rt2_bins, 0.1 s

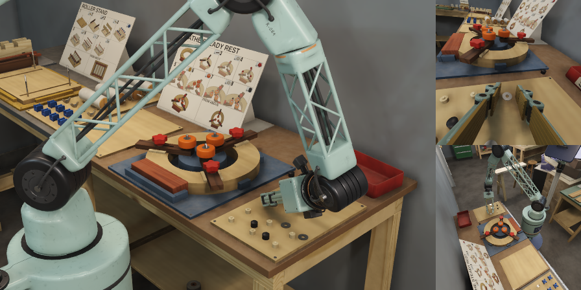R -237 -482 27, 80 -28 -54, -34 -94 0, 39. Camera -1154 538 827, 67 -60 -43, -67 -74 -1

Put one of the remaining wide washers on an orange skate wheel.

0 128 128 128 127 129 128 213
